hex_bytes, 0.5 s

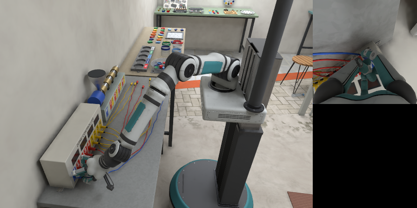R -313 823 652, -70 71 9, -70 -71 9, 38, tips 0 28 100, 3 -8 145, 16 22 107, -17 21 107, 1 13 135. Base. Camera 872, 0 56 83, 100 0 0

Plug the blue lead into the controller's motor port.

7FB8027FB800800800C1B8008008009397BE88A80080080080080080076471687C7FC800800
